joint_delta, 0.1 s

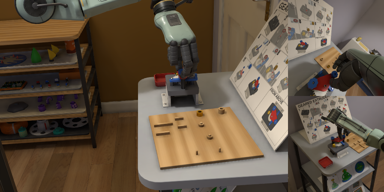R joints 0 5 94 -37 -96 84, 522 -120 125, 1 0 -100, 4 -100 0, 34, tips 19 30 148, 31 83 150, 8 82 150, -13 48 80. Torso joints 825. Camera 193 -927 483, 22 86 -45, 96 -28 -7

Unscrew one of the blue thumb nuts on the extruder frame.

R501568415509387672492t500504500i500496500m500496500r500500500
